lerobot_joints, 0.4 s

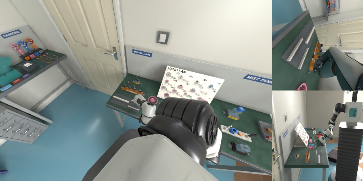R joints -38 21 118 -32 -40 13, 286 -384 883, 19 -62 -76, 97 21 8, 0, tips 15 37 125, 17 51 125, 7 44 69, -10 41 61, -22 40 55. Torso joints 444. Base. Head -48 52. Camera 39 -60 1540, 41 -46 -79, -74 -67 0
{"j1.pos": -37.7, "j2.pos": 20.7, "j3.pos": 118.1, "j4.pos": -32.5, "j5.pos": -40.3, "j6.pos": 12.7, "grip.pos": 0, "thumb_x.pos": 15.1, "thumb_y.pos": 36.6, "thumb_z.pos": 124.8, "index_x.pos": 16.7, "index_y.pos": 50.5, "index_z.pos": 125.3, "middle_x.pos": 6.6, "middle_y.pos": 43.8, "middle_z.pos": 68.7, "ring_x.pos": -10.3, "ring_y.pos": 41.0, "ring_z.pos": 61.2, "little_x.pos": -21.8, "little_y.pos": 39.8, "little_z.pos": 55.5, "t1.pos": 444.3, "forward.pos": 0.0, "left.pos": 0.0, "turn_left.pos": 0.0, "pan.pos": -48.0, "tilt.pos": 52.0}

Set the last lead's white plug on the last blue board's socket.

{"j1.pos": -39.1, "j2.pos": 44.3, "j3.pos": 123.2, "j4.pos": -2.3, "j5.pos": -44.3, "j6.pos": 4.0, "grip.pos": 0, "thumb_x.pos": 15.9, "thumb_y.pos": 41.9, "thumb_z.pos": 123.4, "index_x.pos": 16.8, "index_y.pos": 46.6, "index_z.pos": 124.7, "middle_x.pos": 6.6, "middle_y.pos": 43.8, "middle_z.pos": 68.6, "ring_x.pos": -10.5, "ring_y.pos": 41.1, "ring_z.pos": 61.0, "little_x.pos": -21.5, "little_y.pos": 39.8, "little_z.pos": 55.4, "t1.pos": 444.3, "forward.pos": 0.0, "left.pos": 0.0, "turn_left.pos": 0.0, "pan.pos": -48.0, "tilt.pos": 52.0}
